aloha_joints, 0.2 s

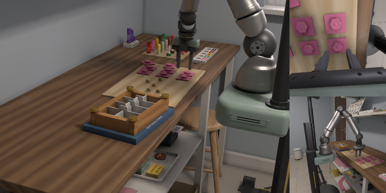R joints -2 28 -37 128 31 33 30, 375 -198 69, -1 0 -100, -100 -3 1, 42. Torso joints 503. Base. Camera -174 1616 639, 35 -87 -36, -92 -39 4
[-0.035, 0.483, -0.653, 2.238, 0.533, 0.581, 0.517, 0.38, 0.503, 0.000, 0.000, 0.000]

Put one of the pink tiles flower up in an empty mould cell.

[0.007, 0.521, -0.608, 2.239, 0.577, 0.542, 0.478, 0.38, 0.503, 0.000, 0.000, 0.000]
